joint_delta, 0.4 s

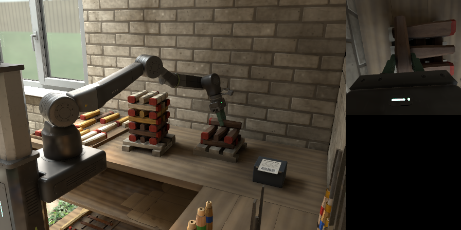R joints 22 79 22 -19 71 71, 744 -424 140, 1 -34 -94, -100 -3 0, 39. Torso joints 517. Base. Camera -689 -893 625, 84 45 -29, 48 -88 1

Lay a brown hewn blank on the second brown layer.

R500501499500501500515 B500500500
